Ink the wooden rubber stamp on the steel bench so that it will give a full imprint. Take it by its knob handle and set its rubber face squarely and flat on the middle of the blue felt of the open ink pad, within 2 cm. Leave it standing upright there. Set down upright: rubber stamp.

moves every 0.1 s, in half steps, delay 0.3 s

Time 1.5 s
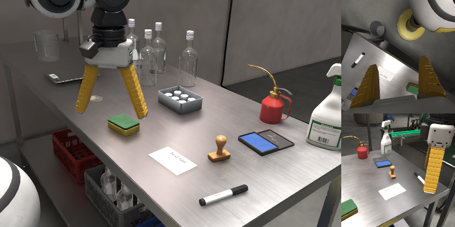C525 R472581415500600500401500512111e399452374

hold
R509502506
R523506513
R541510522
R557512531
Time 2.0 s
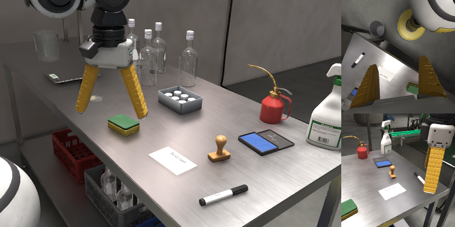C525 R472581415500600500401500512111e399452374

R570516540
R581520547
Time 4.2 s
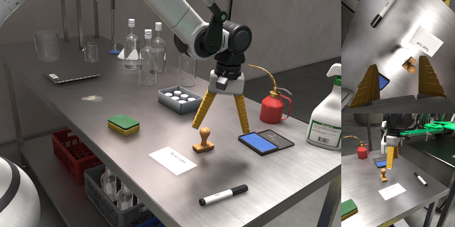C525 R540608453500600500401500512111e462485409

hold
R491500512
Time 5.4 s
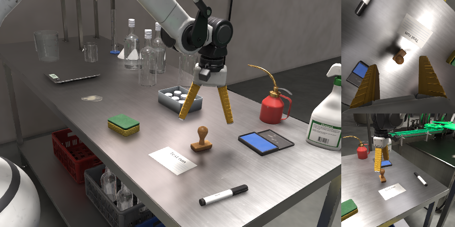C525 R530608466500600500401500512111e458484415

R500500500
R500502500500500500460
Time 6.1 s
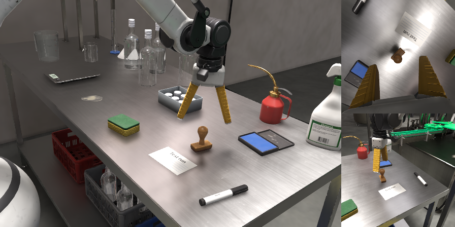C525 R529609467500600500401500512107e458485416

R500528500
R500518500
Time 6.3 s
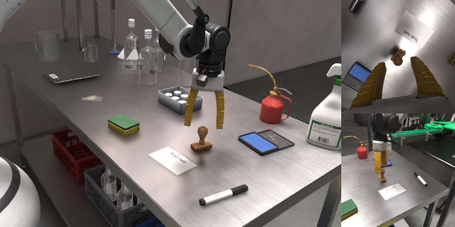C525 R529613467500600500401500512071e459487417

R500512500
hold
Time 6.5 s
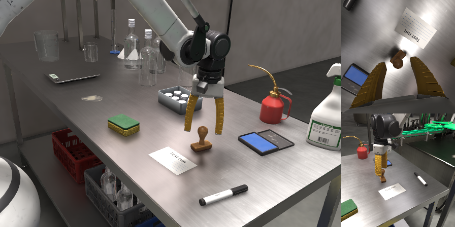C525 R529617467499600501401499512071e461489418

hold
R500500500500500500460
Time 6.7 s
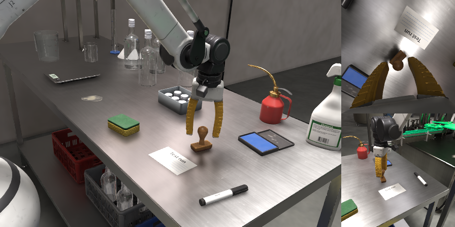C525 R529619467499600501401499512058e462491418

R500500500500500500460
R500500500500500500460
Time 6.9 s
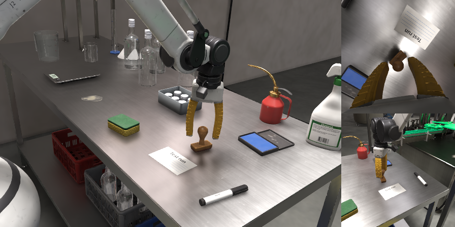C525 R529620467499600501401499512058e462491418

R500500500500500500475
hold
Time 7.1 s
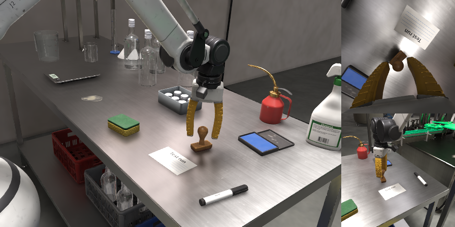C525 R529620467499600501401499512045e462491418

hold
R500492500
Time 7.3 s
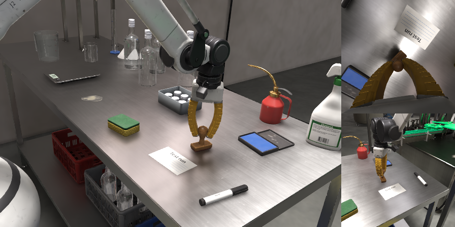C525 R529620467499600501401499512023e462491418

R500482500500502500500
R503474499500510500500
R504468500500518500500
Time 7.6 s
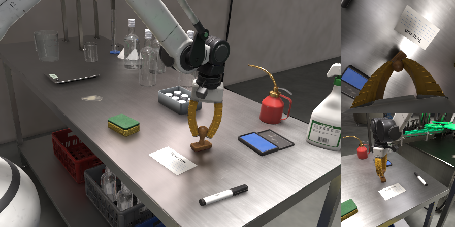C525 R529620467499600501401499512022e462491418

R512460503500528500500
R520460504501534498500
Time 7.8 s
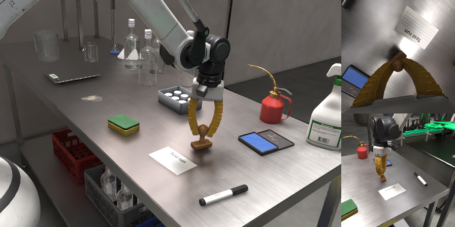C525 R529618467499600501401499513022e462490418

R530466505501536498500
R540474507500536500500
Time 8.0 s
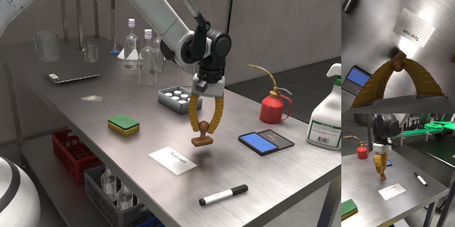C525 R530614467499600501402499520022e461488417

R544484509500536500500
R546490509501538498500
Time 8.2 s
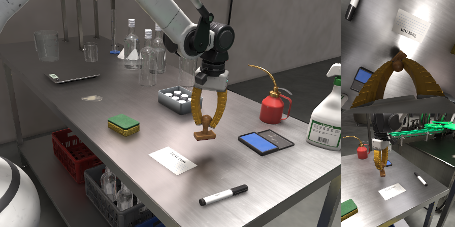C525 R532610467499600501405499532022e460487416

R548494510501538498500
R548500508501536498500
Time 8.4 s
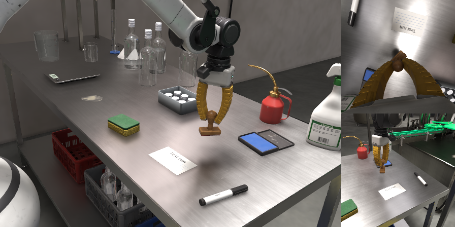C525 R536607468499600501411499545022e461487416

R550502509501536498500
R548500508501536498500
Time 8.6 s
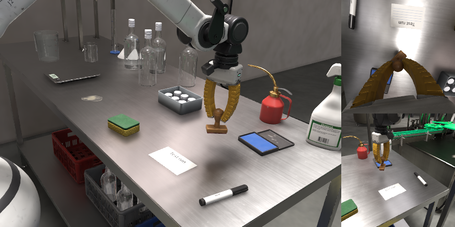C525 R541606469499600501418499558022e463490416

R546500509501536498500
R548500510501538498500
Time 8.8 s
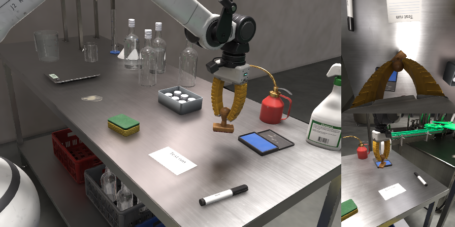C525 R547605470500600501427499568022e465493417

R549500511500536500500
R548500508502536501500
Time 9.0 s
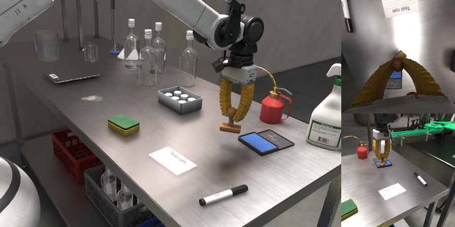C525 R552605471500600501437499578022e468497417

R548504508501536498500
R546506507501536498500
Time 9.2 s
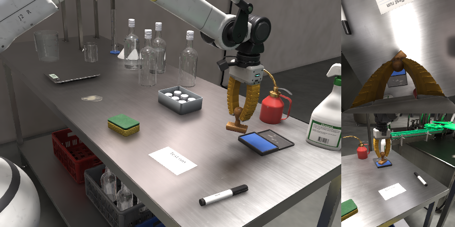C525 R558605472500600501450499586022e470502418

R546510509501536498500
R541514510501536498500
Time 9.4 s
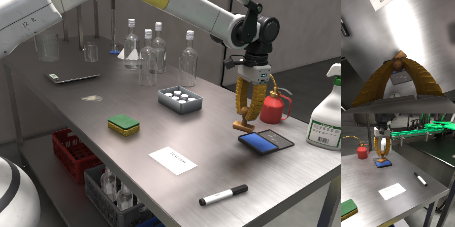C525 R563605473499600501462499593022e473507418

R530518505501536498500
R518522503501532498500
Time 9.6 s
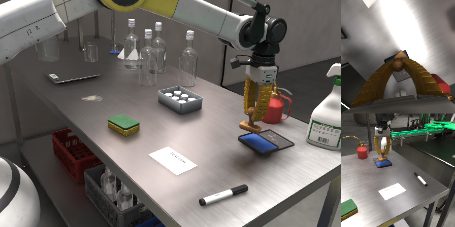C525 R568606474500600501476499597022e476514419

R506518500501522498500
R502510501501514498500
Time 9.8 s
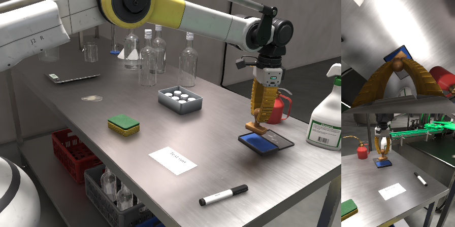C525 R573607475500600501489499599022e479522420

R500504500500508500500
R500502500
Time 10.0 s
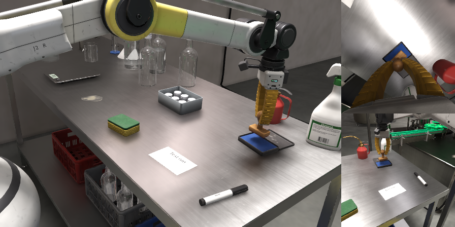C525 R575610475501600501502499600022e480527420

hold
hold
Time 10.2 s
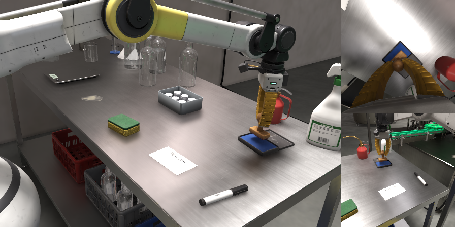C525 R575611475501600501508499600022e480527420

R499508497
R497516497
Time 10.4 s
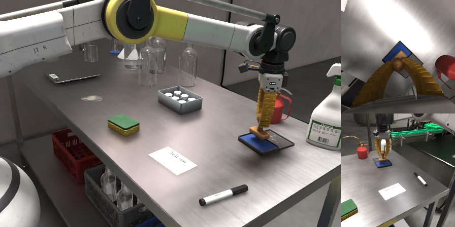C525 R575611475501600501509499600022e480528420

R497518497
R499514497
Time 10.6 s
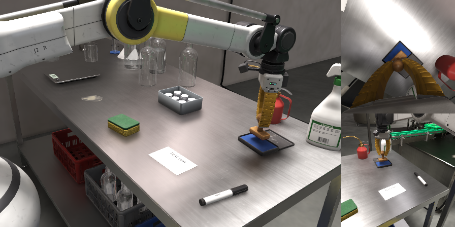C525 R575611475501600501509499600022e480528420

R501512498
R500512500
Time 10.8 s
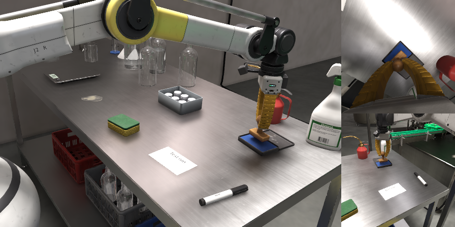C525 R575613475501600501509499600022e480527420

R500510500
R500508500
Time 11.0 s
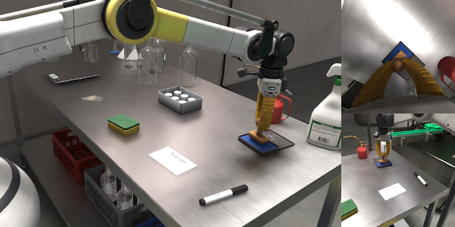C525 R575615474501600501509499600022e480528420

hold
hold
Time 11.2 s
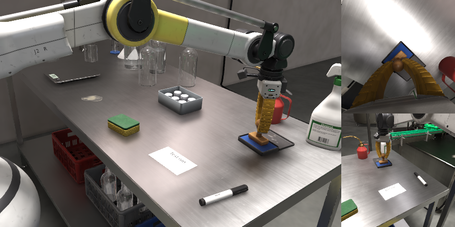C525 R575616474501600501509499600022e480529420

R500500500
hold
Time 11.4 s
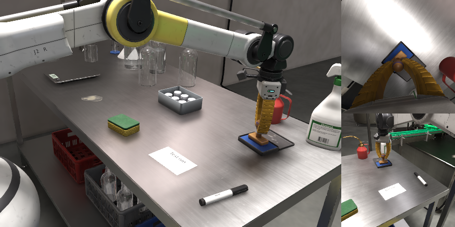C525 R575617474501600501509499600022e480529420

hold
hold
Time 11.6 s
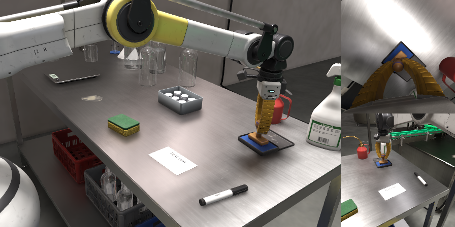C525 R575617474501600501509499600022e480529420

R502502501500500500525
hold
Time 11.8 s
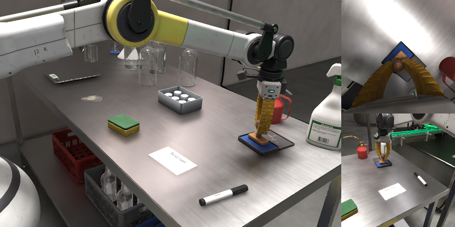C525 R575617474501600501509499600022e480529420

R500502500
hold
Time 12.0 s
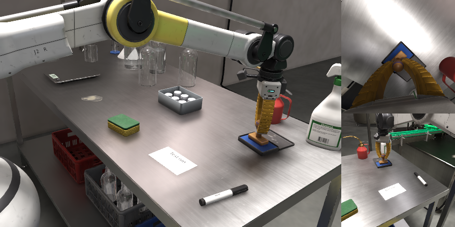C525 R575617474501600501509499600022e480529420

hold
hold
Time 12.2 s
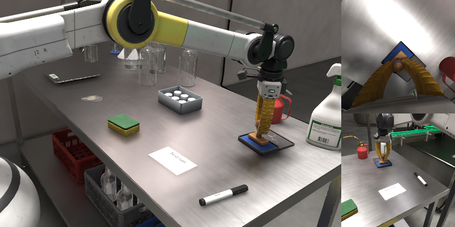C525 R575617475501600501509499600022e480530420

R500498500500500500540
R500486500500500500540
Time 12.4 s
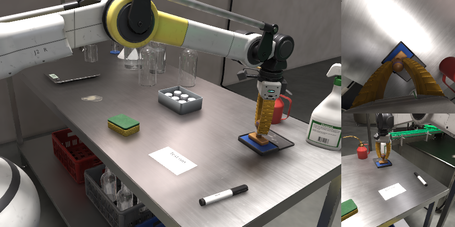C525 R575617474501600501509499600040e480529420

R500470500500500500540
R498446499500500500521
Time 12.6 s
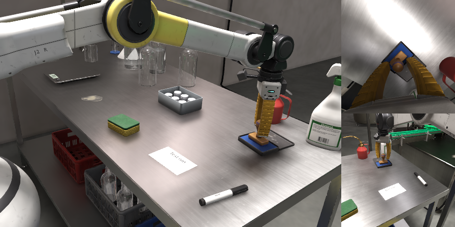C525 R575617474501600501509499600050e480529420

R498426499
R498418499
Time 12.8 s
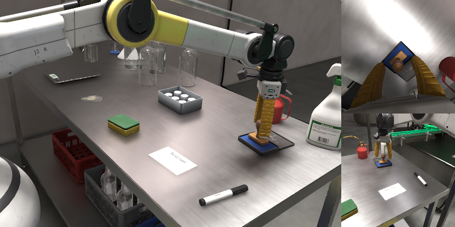C525 R575616475501600501509499600090e480529420

R500418500
R500434500
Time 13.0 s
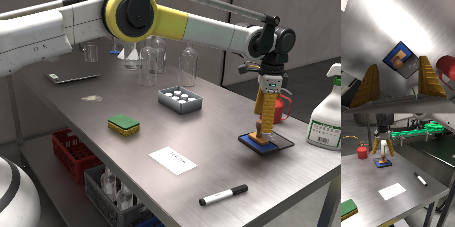C525 R575610474501600501509499600111e479525420

R500452500
R500474500
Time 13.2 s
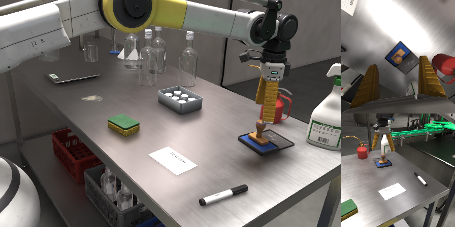C525 R575601474501600501509499600111e479521419

hold
hold
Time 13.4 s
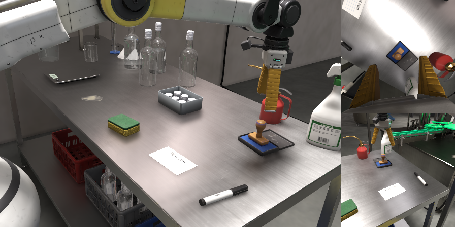C525 R575593474501600501509499600111e478518419

hold
hold
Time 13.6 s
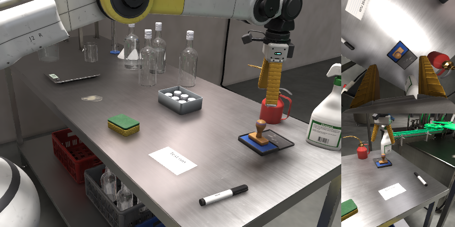C525 R575590474501600501509499600111e478517419

hold
hold
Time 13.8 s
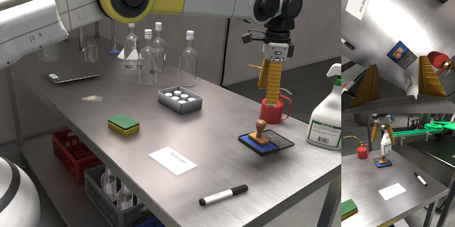C525 R575590474501600501509499600111e478517419

hold
hold
